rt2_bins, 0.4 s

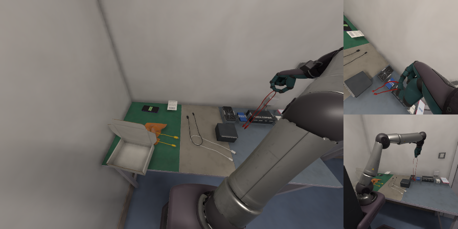R 548 -307 388, -1 3 -100, 96 29 0, 0, tips 17 38 107, 19 49 108, 7 45 63, -10 43 56, -22 42 51. Base. Camera 21 160 729, 68 7 -73, 10 -100 0

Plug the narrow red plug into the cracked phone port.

0 134 98 105 128 128 132 255 128 128 128 128 128 128 128 128 128 128 128 128 128 128 128 128 128 128
